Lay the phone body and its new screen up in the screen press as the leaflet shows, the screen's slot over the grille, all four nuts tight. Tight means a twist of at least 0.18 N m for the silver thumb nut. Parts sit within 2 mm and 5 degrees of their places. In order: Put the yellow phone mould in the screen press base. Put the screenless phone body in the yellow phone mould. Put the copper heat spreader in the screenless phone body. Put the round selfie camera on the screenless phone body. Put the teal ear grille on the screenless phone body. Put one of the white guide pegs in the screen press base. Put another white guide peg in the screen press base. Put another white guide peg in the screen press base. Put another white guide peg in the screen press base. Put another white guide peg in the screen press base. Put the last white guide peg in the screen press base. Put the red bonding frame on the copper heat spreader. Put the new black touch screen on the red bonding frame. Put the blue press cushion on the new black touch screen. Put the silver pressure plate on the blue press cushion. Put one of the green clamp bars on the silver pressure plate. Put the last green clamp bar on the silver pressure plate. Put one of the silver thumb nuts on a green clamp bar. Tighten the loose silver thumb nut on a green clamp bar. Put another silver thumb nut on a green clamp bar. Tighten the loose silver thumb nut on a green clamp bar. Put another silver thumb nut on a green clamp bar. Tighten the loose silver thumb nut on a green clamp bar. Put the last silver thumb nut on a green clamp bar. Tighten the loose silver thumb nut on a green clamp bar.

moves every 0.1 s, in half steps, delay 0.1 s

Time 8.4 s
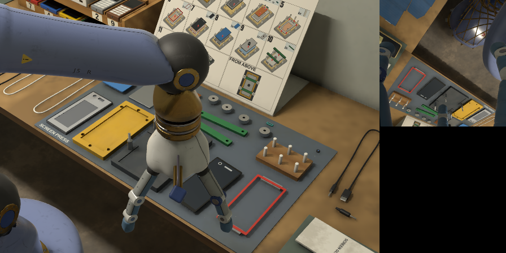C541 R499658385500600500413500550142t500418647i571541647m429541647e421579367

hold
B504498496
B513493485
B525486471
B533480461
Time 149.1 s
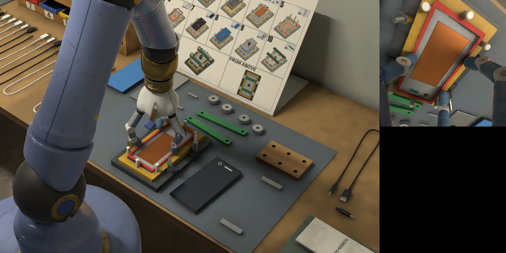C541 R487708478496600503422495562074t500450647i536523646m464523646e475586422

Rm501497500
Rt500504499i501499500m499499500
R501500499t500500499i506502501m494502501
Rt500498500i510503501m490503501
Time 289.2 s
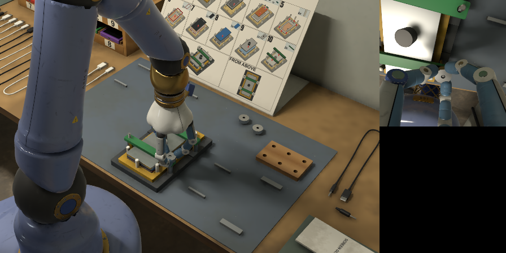C541 R495703458500600499554499416018t500484645i516503645m488514646e464580412

Rt501516491i469506484m514470483
hold
hold
Rt501509496i484499493m511486492
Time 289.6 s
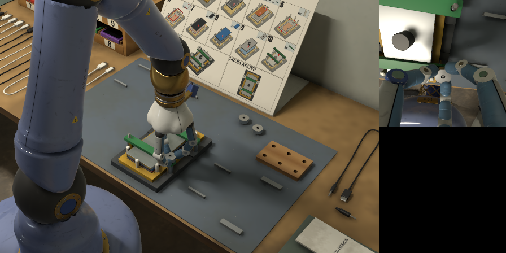C541 R495703458500600499549499413018t500484645i516503645m487513646e464580413

Rt500501500i500499500m501500500
Rt500499500i501500500m499500500
R499498499t500498500i500502500m498500500
Ri500502500m497500500
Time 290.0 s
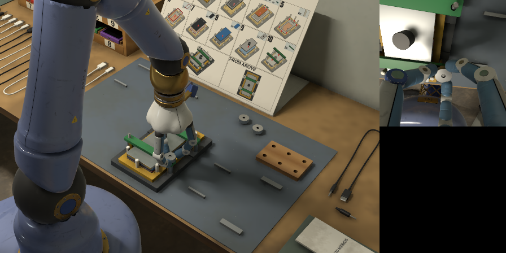C541 R495703458500600499549499413022t500482645i519502646m487515646e464580412

Rt500498500i501503500m497500500
Rt500495500i504507500m494500500
Rt500494501i504508500m494499501
Ri502508501
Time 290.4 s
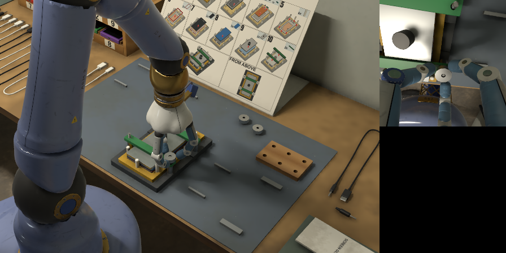C541 R495703458500600499548499413030t500478646i522507646m482515646e464580412

Ri500504501m497499501
R500492500m498499500
R500480500t500499500
R500474500
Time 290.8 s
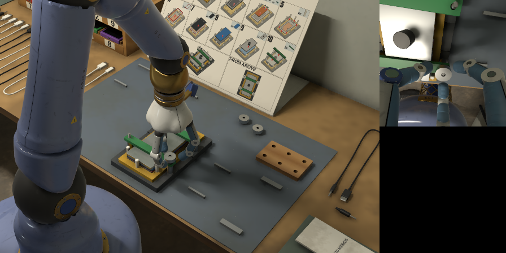C541 R495702458500600499548499413035t500475646i523513647m478513647e463580412

R500476500
R500482500
hold
hold
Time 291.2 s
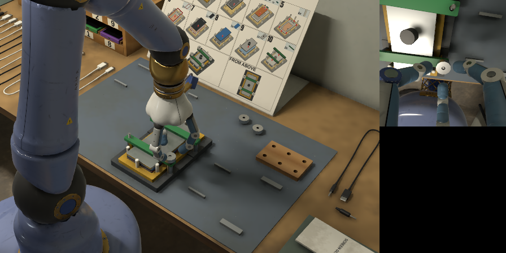C541 R495697458500600500549499413036t500474646i523513647m478513647e460579409

hold
R503488503500494500500t500499500i501501500m499500500
R510476510500486500500
R522476523500464500500
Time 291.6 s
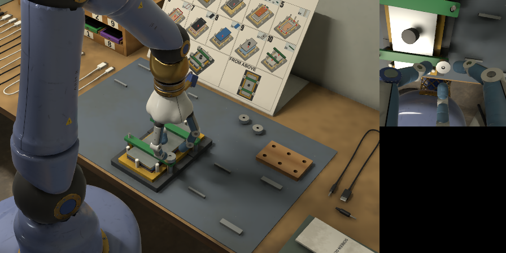C541 R495695458500600499551499414037t500474646i523513647m477513647e460579409

R537484539500442500500
R549496553500424500500
R557506559500412500500
R559510563500406500500
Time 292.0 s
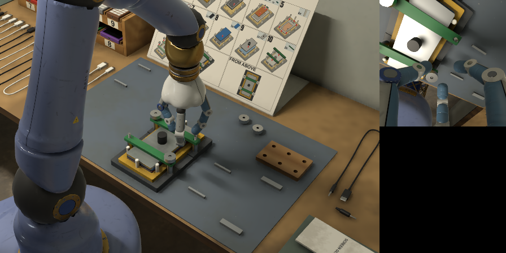C541 R503693467500600499583499445038t500473646i523514647m477513647e465581413

R560510564501404499500
R560510564503404500500
R560510564503404500500e570540531
R560510564501404499500e571544529
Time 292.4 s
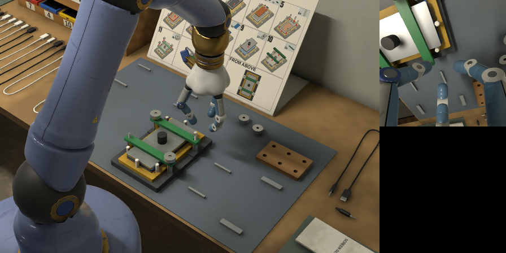C541 R516695480500600499599500511038t500473646i523514647m477513647e478587422

R560508564501402499500
R560508564501404499500
R559512563501404499500
R557520561501408499500
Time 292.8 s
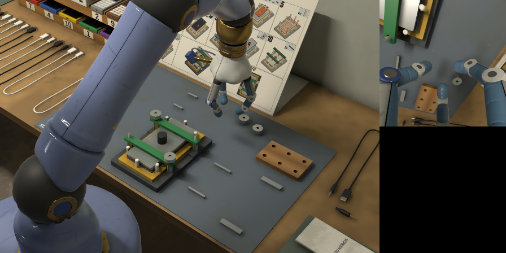C541 R529697494500600499569501573038t500473646i523514647m477513647e493598429

R555532556501414499500
R540544542501436499500
R523550525501462499500
R511542512501482499500
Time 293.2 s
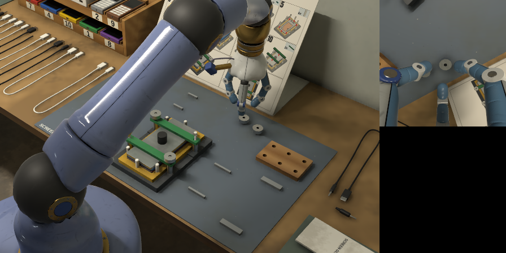C541 R539705504500600499521501598038t500473646i523514647m477513647e504612436

R504528504
R499514501501498499500
hold
R500500500
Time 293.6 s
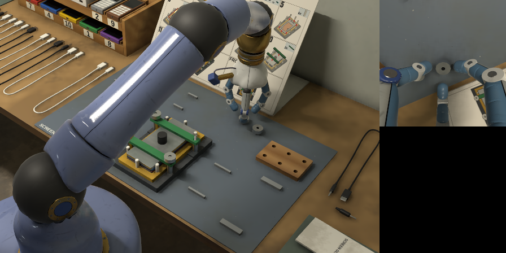C541 R540710505500600499516501599038t500473646i523514647m477513647e506616438

hold
R500502500t500502500i497498500m503499500
R500510500t500504500i495497500m505498500
R500520500t500504500m505497500
R500524500t500504500i495497500m505497500
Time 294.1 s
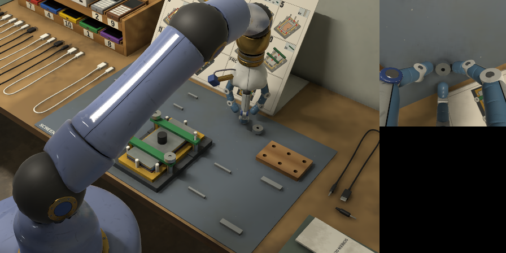C541 R540712505501600499516500599031t500476646i520512647m480512647e506616438

R499520499t500504501i495497500m505497500
R499512499t500504501i495497500m505497500
R500504500t500505500i497498500m502498500
Rt500503498i496498498m503498498
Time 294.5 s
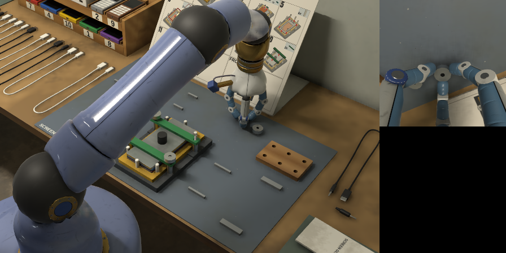C541 R540715505501600499516500599022t500480647i516509648m484509647e507618439

Rt500506496i491495495m509495495
Rt500510495i486492492m514493492
Rt500511495i485491492m515492492
hold
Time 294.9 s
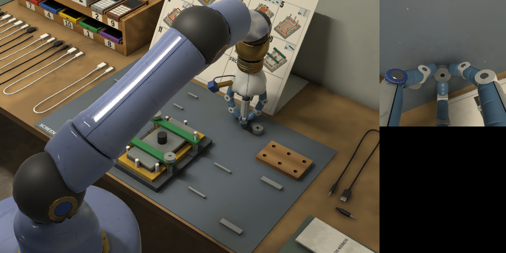C541 R540715505501600499516500599020t500481646i515509647m485508646e507618439

Rm514493493
R500496500
R499484499
R497468497500494500500
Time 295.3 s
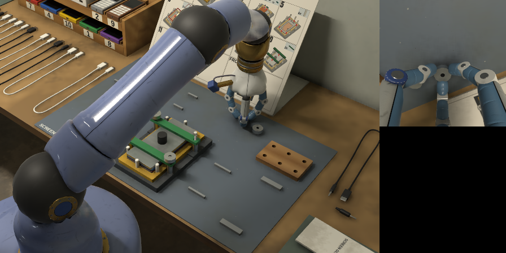C541 R540715505501600499516500599019t500481646i516509647m485508646e507618439

R489452491500472500500
R479446481500448500500e497466465
R471452469500426500500
R466464463500410500500
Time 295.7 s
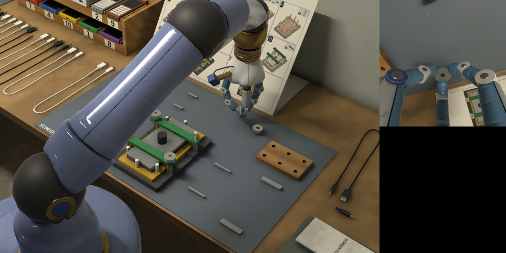C541 R537705502501600500490500600019t500481646i516509647m485508646e505613435

R462474462499402501500
R460478460499398501500
R460480460499398501500
R459480462499398501500i485492492m514494494e502480452
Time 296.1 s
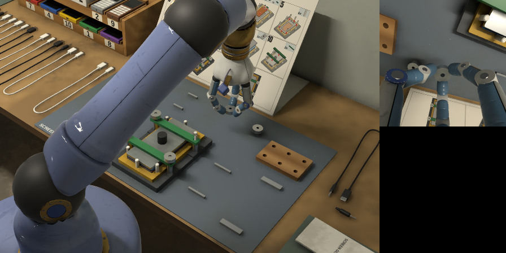C541 R529700494501600500427501569019t500481646i516509647m485508646e505605425

R460480460500398500500e503484451
R460480460500400500500e503486451
R460480460497400500500
R460480460497400500500
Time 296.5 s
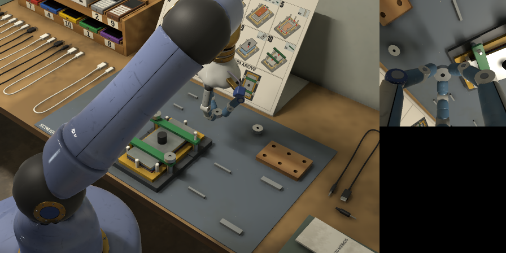C541 R520695486501600500400501502019t500482646i516509647m485508647e504601414

R462484462499400501500
R463490463499404501500
R467502468499416501500
R473514474499432501500t500510496m515494493
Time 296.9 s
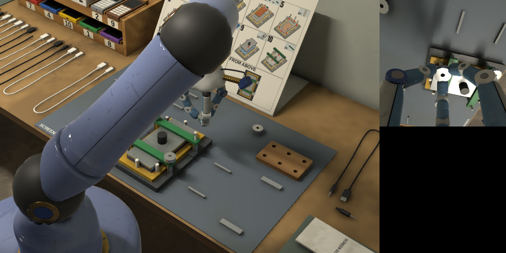C541 R512693478501600500423501437019t500482646i516509647m485508647e504599405

R484520482499456501500e520518484
R492522491500478503500e519518494
R497514497
hold
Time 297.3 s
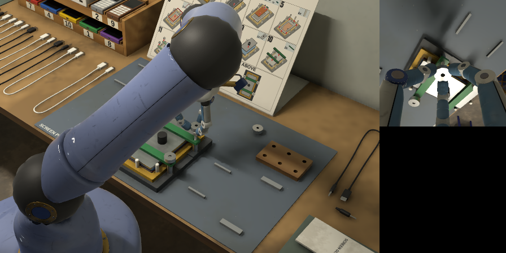C541 R509697475500600500443500418019t500482646i516509647m486508647e507601401

R500500500500500500500
hold
R500502500
R500510500
R500518500499500501500
R501516501
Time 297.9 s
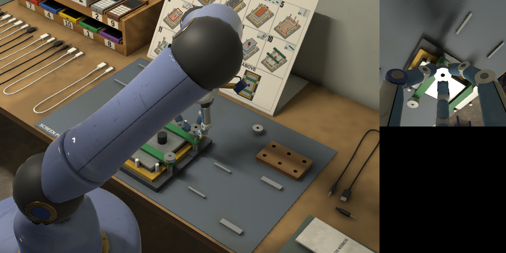C541 R509698475500600500444500417019t500482646i516509647m486508647e508602401

R501512501
R500512500
R499514499
R500510500
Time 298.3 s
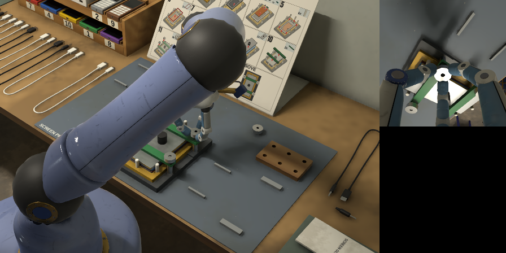C541 R509701475500600499444499417019t500482646i516509647m486509647e509603403

hold
hold
R500502500500548500500
R501502501500596500500
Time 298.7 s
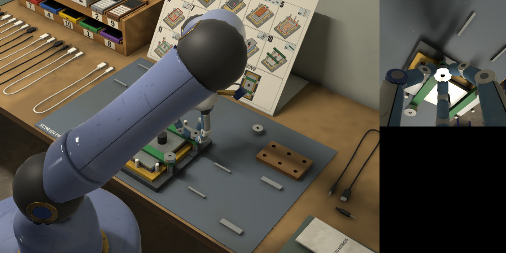C541 R509702475500600499444499417019t500482646i516509647m486508647e510604403

R501502501500618500500
R501502501500620500500e464470520
R501502501500620500500
R501502501500620500500
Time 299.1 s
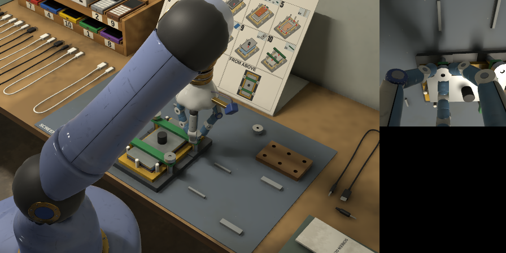C541 R509702476499600500402499478019t500482646i516508647m486509647e502597407

R503502500500622500500i483493492
R503502500500622500500
R503502500500620500500
R501502499500620500500e468486519
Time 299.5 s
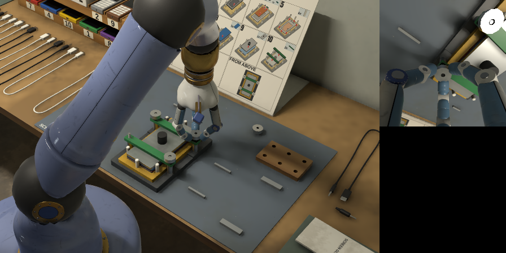C541 R509702476500600500420500561019t500482646i516508647m487509647e494592411

R501502499500622500500
R501502499500622500500
R501502499500620500500
R501502499500620500500
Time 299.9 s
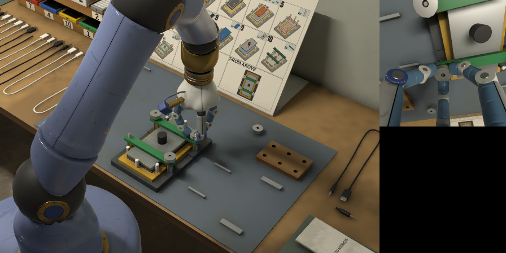C541 R510702475500600501495499600019t500482646i516508647m487509647e487589415

R501502499500620500500
R501502499500620500500i482494491m513493492e481496515
R499502499500620500500
R499502499500622500500
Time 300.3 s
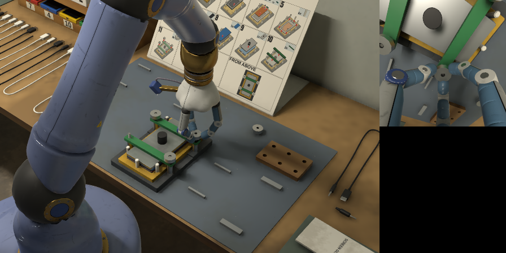C541 R510702475501600500572499569019t500482646i516508647m487509646e482587419

R499502499500620500500
R499502499500620500500
R499502499500620500500
R499502499500620500500
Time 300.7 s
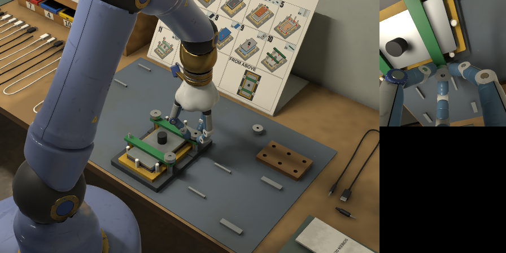C541 R509702475501600500599499490019t500482646i516509647m486509646e477586422

R497502500500622500500
R497502500500622500500e488500511
R499502501500620500500
R499502501500612500500
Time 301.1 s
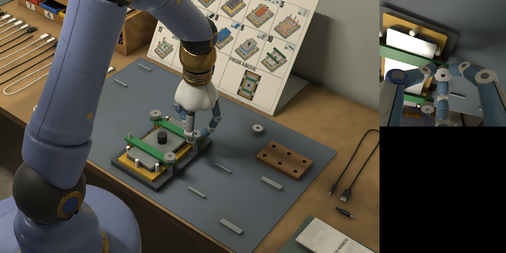C541 R509702475501600499557499418019t500482646i516509647m486509646e474586424

R499500501500572500500
R500500500500530500500
hold
hold
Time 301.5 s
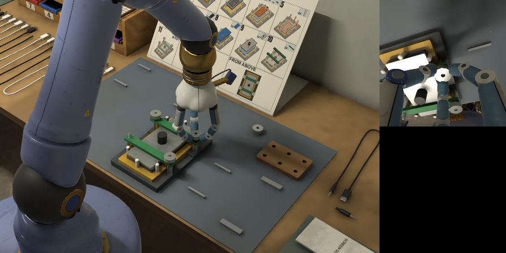C541 R509702475501600499507499400019t500482646i515509647m486509646e472586426

Rt501507497i487494494m511495495
Rt500502499i496498498m504498498
Rt500499500i501500500m499500500
Rt500499500i501501500m499501500
Rt500498500i501501500m499501500
Rt500498500i501501500m498501500
Rt500494500i505503500m495503500
Rt500495500m495503500
Rm496502500
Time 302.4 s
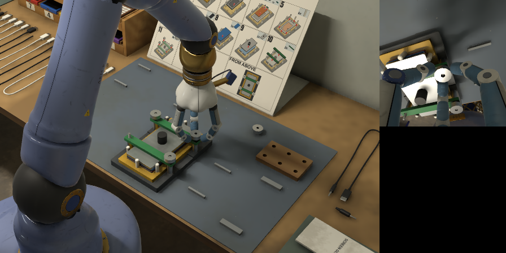C541 R509702475501600499506499400026t500479646i518511647m483510646e472586426

hold
R500500500499492501500
R500500500499452501500m499500500
R500502500500408500500
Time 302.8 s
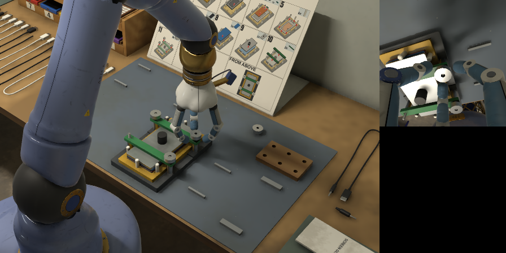C541 R509702475500600499508499400035t500474646i522513647m478513646e472586426

R500500500500386500500
R501500499500382500500
R503500500501380501500
R501502501501380501500e526504484
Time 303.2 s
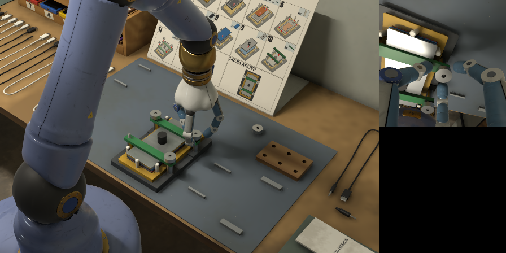C541 R509702475501600499574498432036t500474646i523513647m478513646e475586424

R501502501500382500500
R503500500500382500500
R500500500500380500500
R500500500499382501500
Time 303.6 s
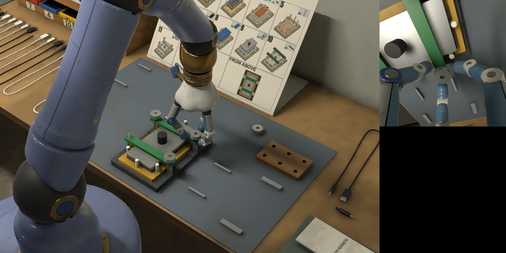C541 R509703475501600499600499501036t500474646i523513647m478513646e479587421

R500500500499382501500
R500500500500382500500
R500500500500382500500e528508480
R500500500500382500500
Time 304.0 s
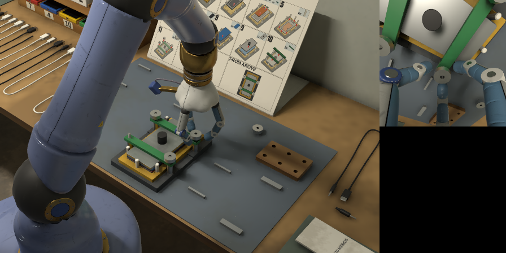C541 R509703475501600499564500577036t500474646i523513647m478513646e483588419

R501500499499382501500
R500500500499380501500
R500500500500380500500
R500500500500382500500
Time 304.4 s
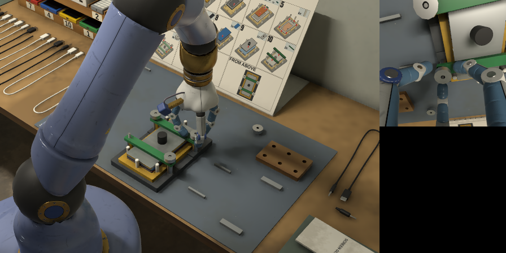C541 R509703475501600499472501596036t500474646i523513647m478513646e489590415

R499500499500382500500e538518479
R499500501500380500500
R500500500500380500500
R500500500500382500500
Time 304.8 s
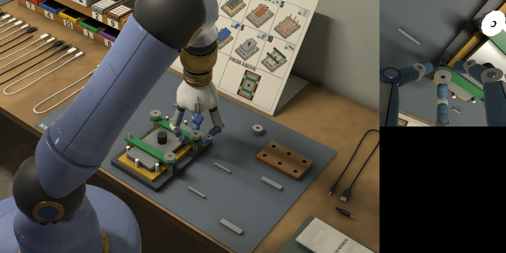C541 R509703475501600500409501541036t500474646i523513647m478513646e496593410

R500500500500382500500
R500500500500382500500
R500500500500382500500e543536479
R500500500500390500500
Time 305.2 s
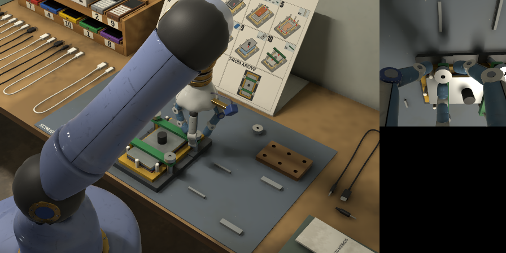C541 R509703475501600500410500457036t500474646i523513647m478513646e504599406

R501500499500428500500
hold
hold
hold
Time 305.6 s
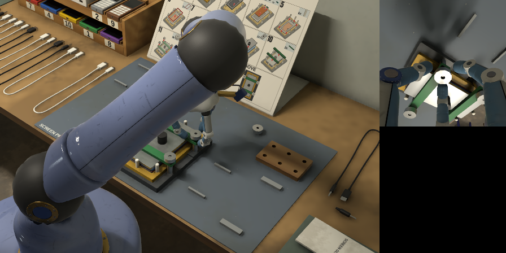C541 R509703475500600500444500417036t500474646i523513647m478513646e510604403

Rt500505500i494496499m505498500
Rt500511500i490494499m510495500
Rt500512500i490494500m510494500
Rt500503499i496498498m504497498
Rt500503497i493496496m507496495
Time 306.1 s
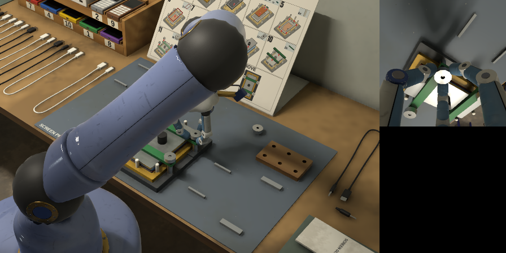C541 R509703475500600500443500418023t500481647i516510647m483510647e510604403

R500500500t500506496i490494494m510494494
R500498500500526500500
R500498500500570500500t500506497
R500498500500606500500
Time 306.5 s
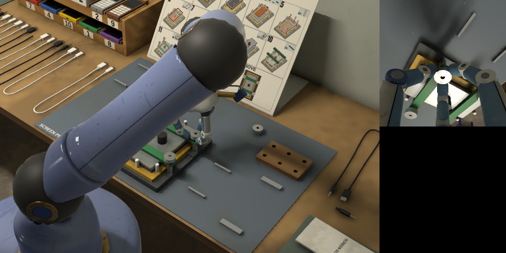C541 R509703475500600500438500421021t500482646i516509646m484510646e509603403

R500498500500618500500t500507496i489495494m510494494e462470521
R500498500500620500500t500508496i487494493m512493493
R500498500500618500500m511493494
R500498500500618500500
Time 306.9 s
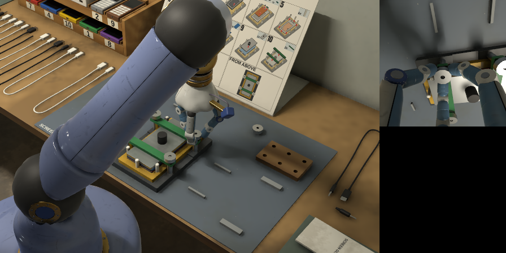C541 R509703475500600500400500490020t500482645i516508646m484509646e501597407

R500498500500620500500
R500498500500620500500e467482520
R500498500500620500500
R500498500500620500500
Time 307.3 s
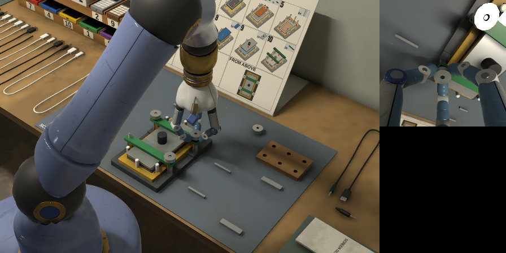C541 R509703475500600500428501569020t500482645i515508646m484509646e493592412

R500498500500618500500
R500498500500618500500
R500498500500618500500
R500498500500618500500e478494515
